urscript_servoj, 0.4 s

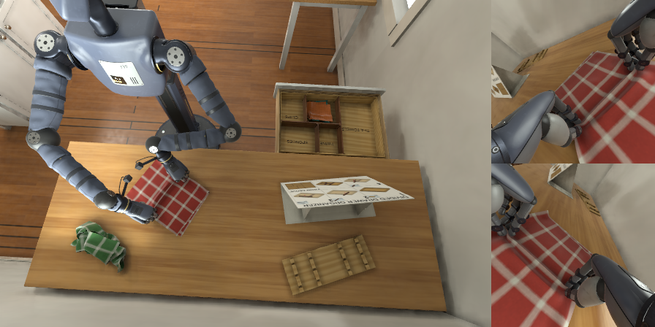R joints 73 9 -95 60 99 -39 -27, 596 82 163, -3 5 -100, 35 94 3, 0, tips 15 36 125, 21 49 125, 4 49 125, -12 47 121, -27 49 109. L joints 48 38 -79 121 19 -110 118, 443 175 161, 5 -2 -100, -70 -72 -2, 0, tips 15 -34 124, 21 -47 125, 4 -49 125, -13 -46 121, -28 -49 109. Torso joints 748. Base. Camera 681 488 1202, -30 0 -95, -5 100 1
servoj([1.2775, 0.1559, -1.6620, 1.0401, 1.7313, -0.6886, -0.4778]) # right
rq_move(255) # right
set_thumb([0.015, 0.036, 0.125]) # right
set_index([0.021, 0.049, 0.125]) # right
set_middle([0.004, 0.049, 0.125]) # right
set_ring([-0.012, 0.047, 0.121]) # right
set_little([-0.027, 0.049, 0.109]) # right
servoj([0.8292, 0.6707, -1.3779, 2.1053, 0.3336, -1.9223, 2.0600]) # left
rq_move(255) # left
set_thumb([0.015, -0.034, 0.124]) # left
set_index([0.021, -0.047, 0.125]) # left
set_middle([0.004, -0.049, 0.125]) # left
set_ring([-0.013, -0.046, 0.121]) # left
set_little([-0.028, -0.049, 0.109]) # left
set_torso([0.748])
set_base([0.000, 0.000, 0.0000])

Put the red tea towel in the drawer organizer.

servoj([1.2946, 0.1561, -1.6869, 1.0427, 1.7567, -0.6815, -0.4785]) # right
rq_move(254) # right
set_thumb([0.017, 0.055, 0.118]) # right
set_index([0.021, 0.040, 0.121]) # right
set_middle([0.004, 0.046, 0.123]) # right
servoj([0.8316, 0.6714, -1.3753, 2.1094, 0.3380, -1.9278, 2.0580]) # left
rq_move(254) # left
set_thumb([0.016, -0.051, 0.119]) # left
set_index([0.020, -0.038, 0.122]) # left
set_middle([0.004, -0.044, 0.123]) # left
set_ring([-0.013, -0.047, 0.122]) # left
